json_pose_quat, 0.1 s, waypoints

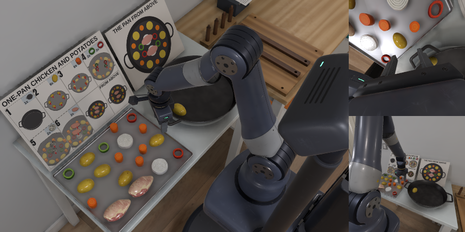R 443 54 950, 0 0 -100, 89 -45 0, 57. Base. Camera -67 578 2072, 36 -43 -83, -75 -66 1
{"arm": {"position": [0.443, 0.054, 0.950], "rotation": [0.003, 0.852, 0.523, 0.000], "gripper": 0.057}, "base": [0.000, 0.000, 0.000]}

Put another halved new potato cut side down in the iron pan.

{"arm": {"position": [0.437, 0.075, 0.940], "rotation": [0.002, 0.788, 0.616, 0.002]}}
